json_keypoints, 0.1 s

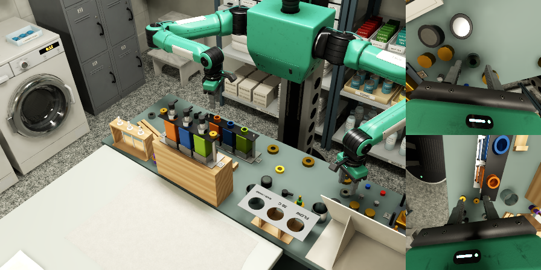R 491 -75 167, 1 2 -100, 96 27 1, 42. L 498 521 48, 1 0 -100, -50 -87 0, 52. Base. Camera 1535 810 1162, -56 -52 -65, -64 77 -7
{"right": {"points": [490.0, -77.2, 286.6, 461.0, -83.4, 166.3, 520.5, -66.6, 166.9]}, "left": {"points": [497.3, 520.9, 168.4, 480.0, 489.6, 48.3, 516.1, 552.1, 48.5]}, "base": [0.0, 0.0, 0.000]}

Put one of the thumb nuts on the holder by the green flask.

{"right": {"points": [463.8, -125.9, 265.0, 435.7, -137.5, 144.9, 491.0, -109.9, 145.2]}, "left": {"points": [497.4, 521.1, 168.5, 480.1, 489.8, 48.4, 516.1, 552.3, 48.7]}}
